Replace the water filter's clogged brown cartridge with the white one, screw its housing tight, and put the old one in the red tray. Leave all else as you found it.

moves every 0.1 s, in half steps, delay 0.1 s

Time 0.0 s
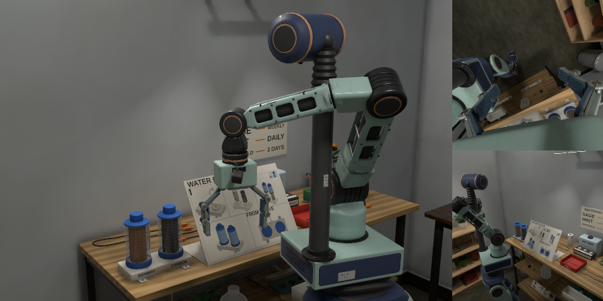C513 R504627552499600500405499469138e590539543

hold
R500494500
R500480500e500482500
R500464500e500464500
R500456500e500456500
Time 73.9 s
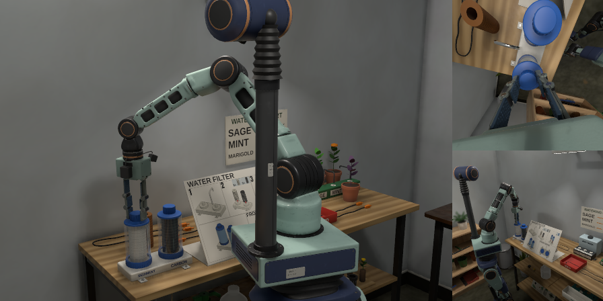C513 R426644638500600500585500448040e502534622

R496500498500618500500
R496500498501616502500
R494500499503614500500
R494500499503614500500
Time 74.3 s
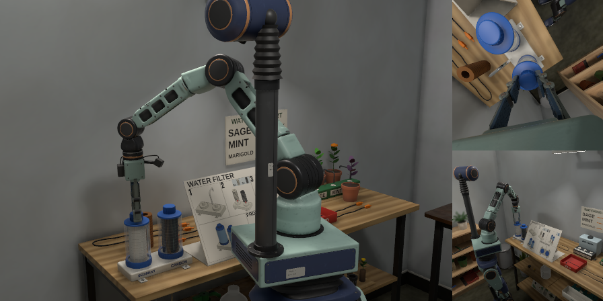C513 R426645638500600500513500401040e499532615

R496500501503614500500
R494500502503614500500
R494500502504614499500
R494500502504616499500
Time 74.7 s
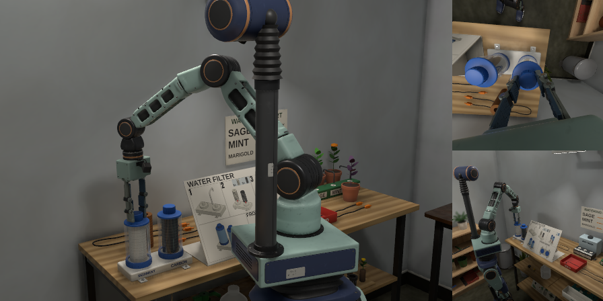C513 R426645637500600499433499425040e496531609

R495500504504618499500
R495500504505616496500
R497500503505616496500
R498500504505614496500
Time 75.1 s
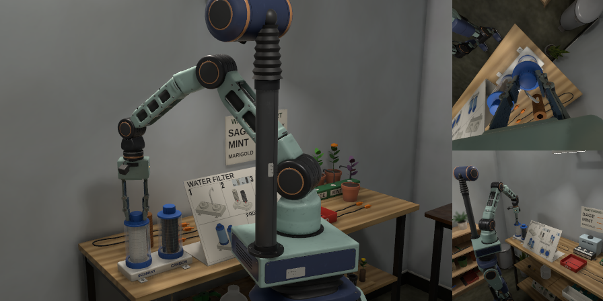C513 R425645637498600499400499505040e493530603

R498500504502614496500
R498500504500616497500
R500500503500614497500
R500500503500614497500
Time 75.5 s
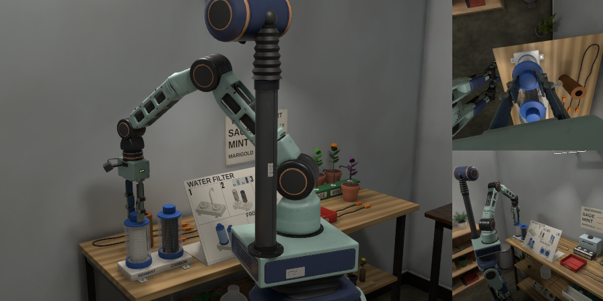C513 R425645637499600500440499580040e490530596

R501500504500612497500
R501500502500592497500
R501500502499568498500
R501500502500554500500
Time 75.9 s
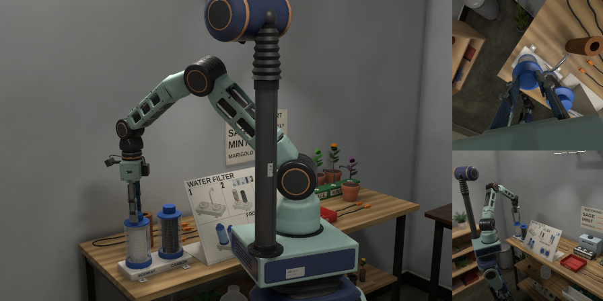C513 R425645638500600500510500599040e486532591

R501500502500546500500
R501500502500540500500
R501498502500534500500
R500498500500522500500
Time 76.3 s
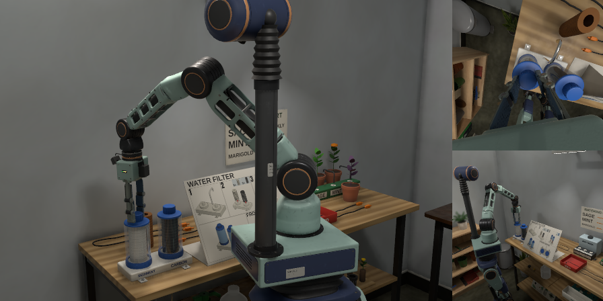C513 R425645638500600500540500592041e484533588

hold
hold
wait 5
R500498500500506500519
hold
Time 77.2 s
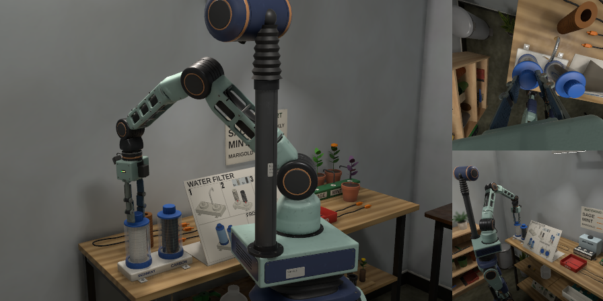C513 R425645638500600500545500589041e484533588

hold
hold
hold
hold
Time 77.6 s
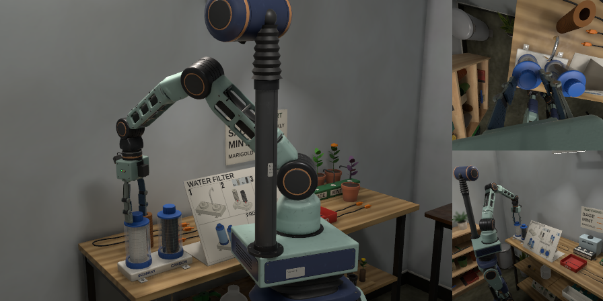C513 R425645638500600500547500588060e484533588

R500484500
R500456500
R501444504
R499450511501500502500
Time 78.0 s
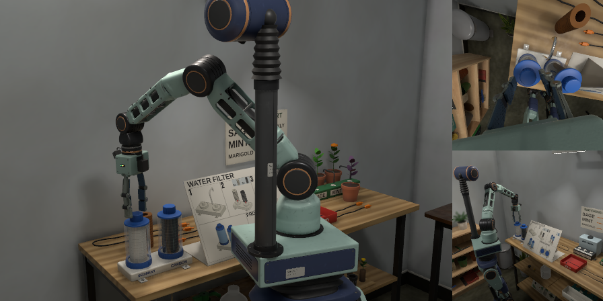C513 R425639638500600500547500588060e486532587

R498468530503504503504
R499488552502506506500
R497498572505508509508
R497500582506508511500
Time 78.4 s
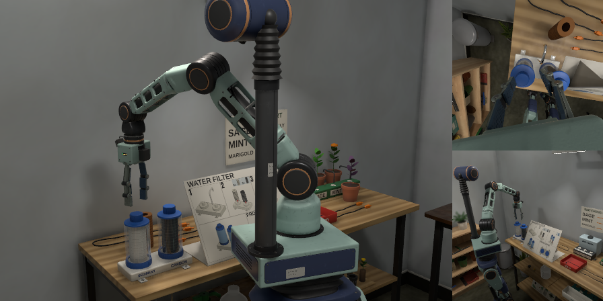C513 R425633646496600502550500587066e488530589

R498506577506508511503
R497516567506508508500
R495530571508508509505
R495546589510510512500
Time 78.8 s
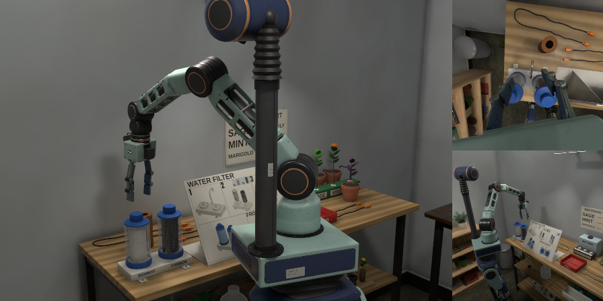C513 R424635662490599507555500583073e486533596

R496558603510512515506
R496568603511514517500
R496566583511512514503
R498558558510510510500
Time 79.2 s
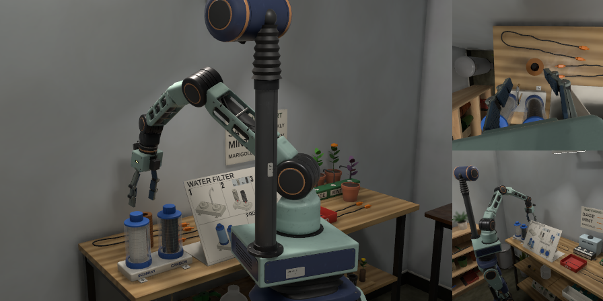C513 R424648684481597515563500578084e483541607

R500538531506506508500
R499516511
hold
hold
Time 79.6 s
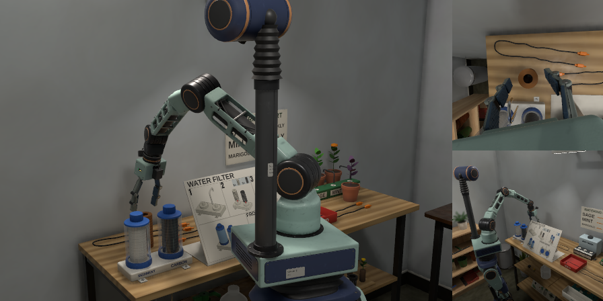C513 R423655690477596519565500576085e482546613

hold
hold
hold
R500518497502500499497
R500536497
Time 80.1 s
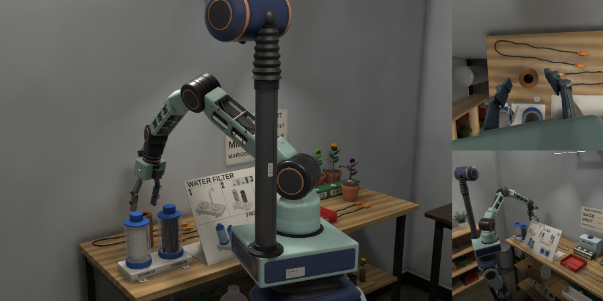C513 R423655690477595519565500576085e482546612

R499546498500500500494
R500544500500500500494
R500540500
R500534500
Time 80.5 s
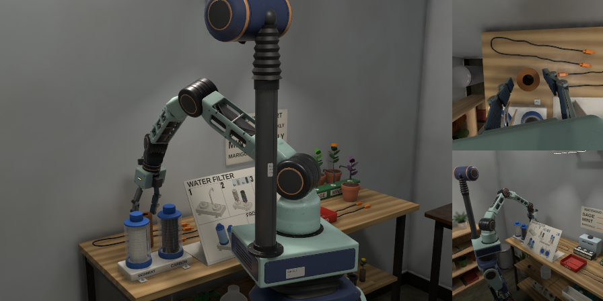C513 R423664690478596520565500576075e480550614

R500518500
R500504500
hold
R500500500500500500475
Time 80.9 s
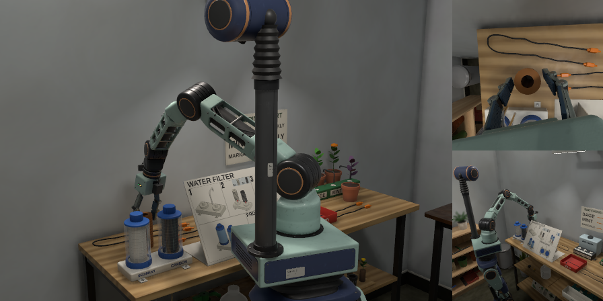C513 R423668690478596520565499576076e479552615

hold
hold
hold
hold
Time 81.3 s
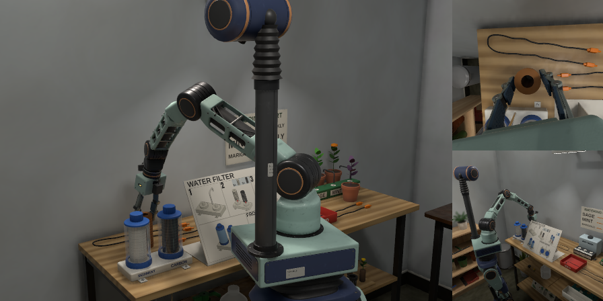C513 R423668690478596520565499576055e479552615

hold
hold
R500500500500500500496
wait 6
R500502500
hold
hold
R512472506500502500500
R524438511500504500500
R537408517498506501500
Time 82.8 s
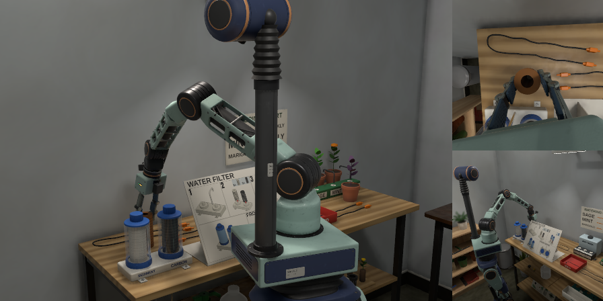C513 R424666690478596520566499575054e479551614

R552398522500508500500
R564400528500508500500
R573406533500510500500
R581418537499510498500
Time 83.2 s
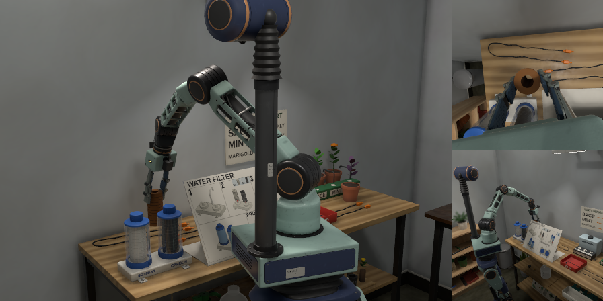C513 R435645695478595521570500572054e488539611

R587426540499508498500
R590430541500508500500
R592432541500508500500
R594434542499508498500
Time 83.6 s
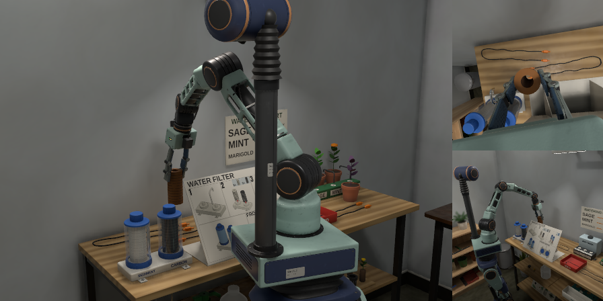C513 R454628703480595522574500567054e499530611

R592434544499508498500
R593434545500508500500
R597436543500508500500
R597438543502508499500
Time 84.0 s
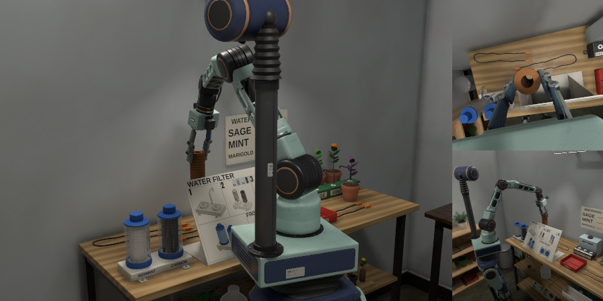C513 R474614712481596523578500562054e508525614

R598442544502508499500
R599446546500508500500
R602452546500508500500
R603464548500510500500
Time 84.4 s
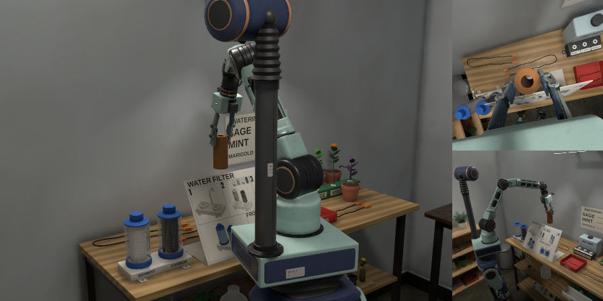C513 R496600722483596524582500557054e516524618

R607472550500510500500
R611486551500508500500
R612494553502508499500
R610502550502508499500
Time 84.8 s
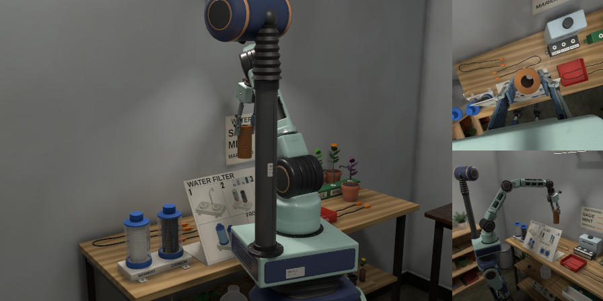C513 R520594733484596525585500552054e524527628

R609512548503508500500
R605534546501510502500
R595554544500510500500
R577578538502508499500
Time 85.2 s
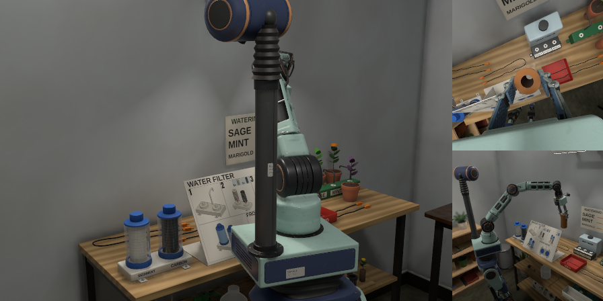C513 R545598743486596526589501546054e534535640

R562594529502508499500
R557602526502510499500
R553606524502510499500
R552608522502508499500
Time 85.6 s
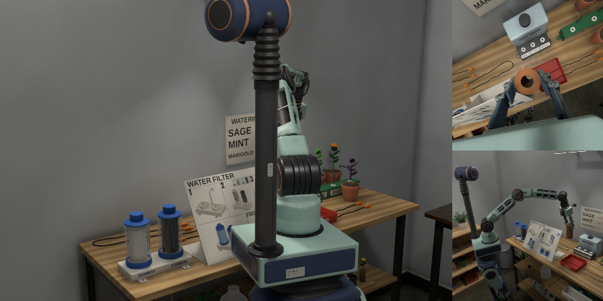C513 R560617750488596527591500540054e541545649

R552606522502508499500
R553606524500508500500
R549602522500508500500
R541584518502506499500
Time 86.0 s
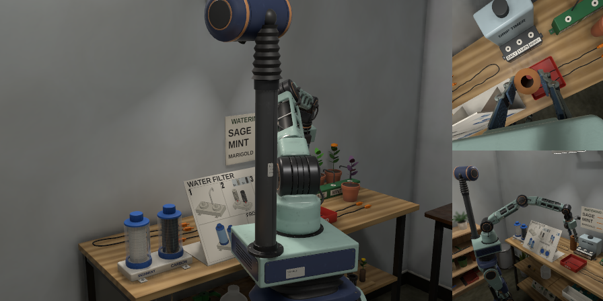C513 R572641756490596527594500535054e547557656

R529558513503504500500
R512526506
R504508502
hold
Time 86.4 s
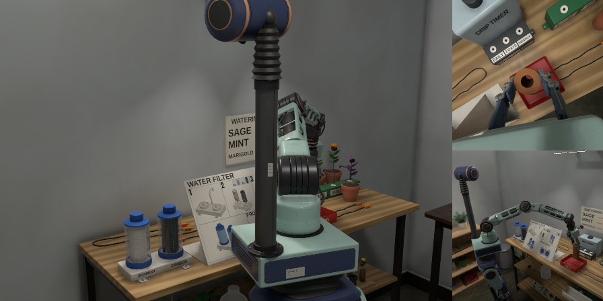C513 R578655759490595528595501532054e551566660

hold
R500522500
R498544501499502498500
R498552501
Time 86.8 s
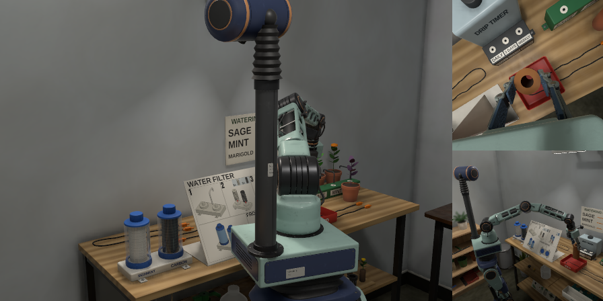C513 R578656759490595528595500532054e552567661

R498540501
R499528498
R500522500500500500526
R500512500
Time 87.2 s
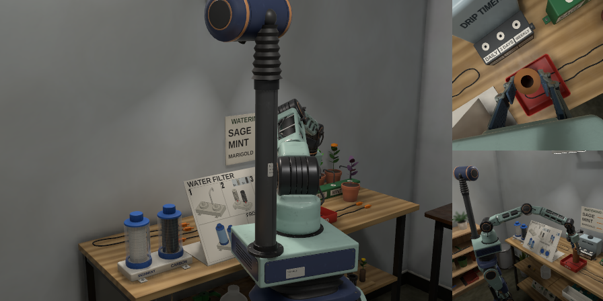C513 R578666759491596528595500531054e551572662

R500504500
hold
hold
hold
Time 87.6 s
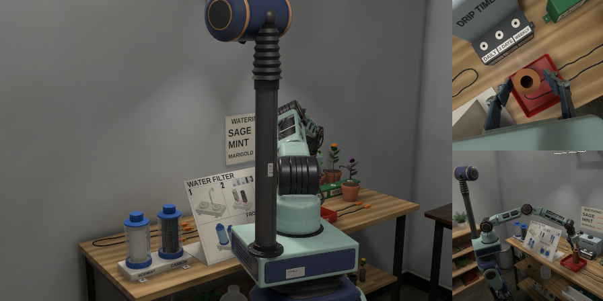C513 R578667759491596528595500531080e552573662

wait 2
R500474500
R500446500e492474491
R500422500e491468489
R500414497500500500505
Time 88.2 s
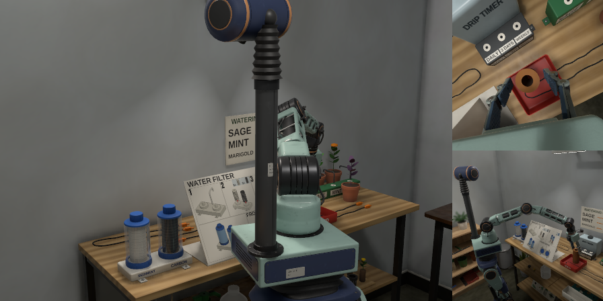C513 R578662759491596528595500531080e551570662

R504412486
R512418470500500500512
R519428456
R522440448500498500510
